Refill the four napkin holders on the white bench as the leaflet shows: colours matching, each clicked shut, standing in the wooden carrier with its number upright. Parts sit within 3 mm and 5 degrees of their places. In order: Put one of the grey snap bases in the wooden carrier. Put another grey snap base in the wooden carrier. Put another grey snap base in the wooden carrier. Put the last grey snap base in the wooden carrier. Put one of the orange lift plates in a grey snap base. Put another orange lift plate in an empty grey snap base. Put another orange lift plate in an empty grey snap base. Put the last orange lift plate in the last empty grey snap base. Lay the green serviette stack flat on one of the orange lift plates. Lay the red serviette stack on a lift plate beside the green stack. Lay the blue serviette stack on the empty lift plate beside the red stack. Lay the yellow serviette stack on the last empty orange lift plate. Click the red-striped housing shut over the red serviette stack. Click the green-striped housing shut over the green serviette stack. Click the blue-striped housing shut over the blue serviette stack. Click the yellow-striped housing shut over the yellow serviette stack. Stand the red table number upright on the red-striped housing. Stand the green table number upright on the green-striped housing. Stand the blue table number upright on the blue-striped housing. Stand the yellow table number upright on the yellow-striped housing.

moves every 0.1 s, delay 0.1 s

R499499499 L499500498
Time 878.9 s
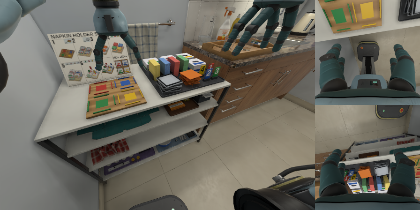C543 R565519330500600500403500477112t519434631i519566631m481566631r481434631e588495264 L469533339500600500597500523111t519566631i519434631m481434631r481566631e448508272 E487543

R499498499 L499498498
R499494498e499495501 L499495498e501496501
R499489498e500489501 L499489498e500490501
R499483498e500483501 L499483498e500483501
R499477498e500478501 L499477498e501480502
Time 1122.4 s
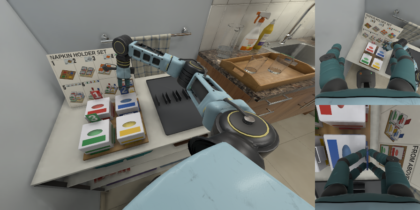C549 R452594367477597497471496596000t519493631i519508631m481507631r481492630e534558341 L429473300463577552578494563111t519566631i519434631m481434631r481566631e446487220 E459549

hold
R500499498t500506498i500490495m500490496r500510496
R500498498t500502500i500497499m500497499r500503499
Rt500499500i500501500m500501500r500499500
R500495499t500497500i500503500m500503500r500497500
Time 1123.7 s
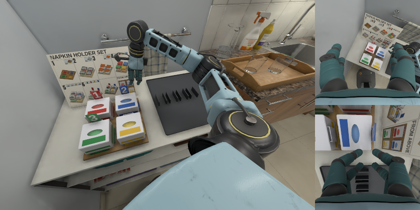C549 R472581366477597497471497596021t519482631i519518631m481518631r481482631e549554341 L429472300463577552578494563111t519566631i519434631m481434631r481566631e446487220 E459549

R565492496
R566494496
R566495496
R566497496498500499500
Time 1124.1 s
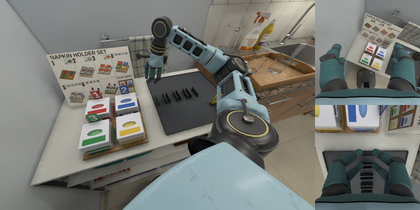C549 R498578365477597497471497596020t519482631i519518631m481518631r481482631e573552333 L429473300464577552578494563111t519566631i519434631m481434631r481566631e446487220 E459549

R566497496
R566498496
R566499496
R566500496
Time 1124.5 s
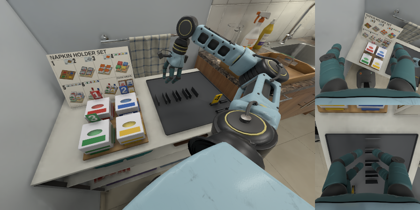C548 R520578364477597496472498596020t519482631i519518631m481518631r481482631e590548321 L429473300464577552578494563111t519566631i519434631m481434631r481566631e445487220 E459549

R566501496
R566502496e527492461
R566504496499501499500e523495462
R565505496e519496464
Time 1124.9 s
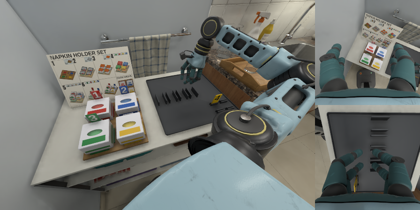C548 R543579363477597495472498596020t519482631i519518631m481518631r481482631e600544306 L429473300463577552578494563111t519566631i519434631m481434631r481566631e445487220 E459549

R565506496
R565507496
R565509496
R564512496
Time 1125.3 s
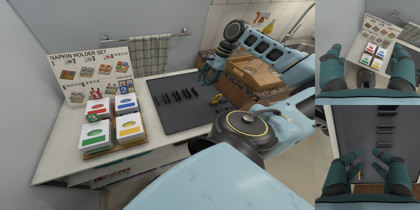C548 R566582362477597495472499596020t519482631i519518631m481518631r481482631e605543294 L429473300463577552578494563111t519566631i519434631m481434631r481566631e445487220 E459549

R563517496
R558522496499500498500
R543527497
R527529498
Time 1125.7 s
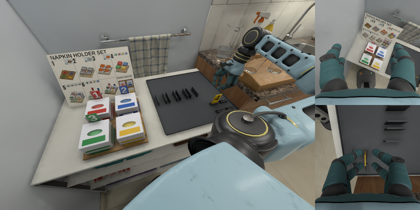C548 R586589361477597494472500596020t519482631i519518631m481518631r481482631e607542288 L429473300463577552578494563111t519566631i519434631m481434631r481566631e445487220 E459549

R513523499
R505514499
hold
hold
